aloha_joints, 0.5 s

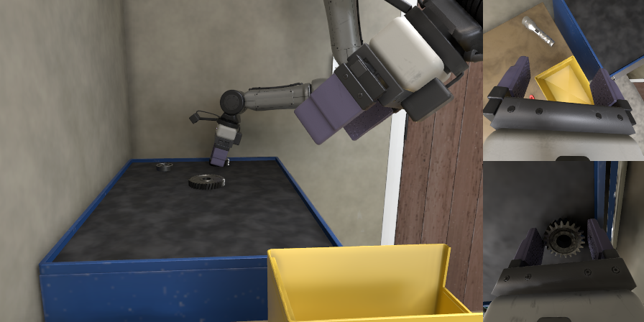R joints -16 -10 44 102 9 -68 162, 230 -448 20, 26 -14 -95, -48 -88 0, 68. L joints 9 21 7 98 63 -84 113, 509 292 237, 38 -64 -67, -90 -41 -12, 94. Torso joints 715. Base. Camera 803 576 290, -53 -82 -23, -84 54 0
[0.165, 0.369, 0.115, 1.703, 1.092, -1.466, 1.973, 1.00, -0.272, -0.168, 0.773, 1.782, 0.164, -1.184, 2.825, 0.72, 0.715, 0.000, 0.000, 0.000]

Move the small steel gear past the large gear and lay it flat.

[0.165, 0.369, 0.115, 1.703, 1.092, -1.466, 1.973, 1.00, -0.269, -0.165, 0.773, 1.781, 0.161, -1.193, 2.827, 0.26, 0.715, 0.000, 0.000, 0.000]
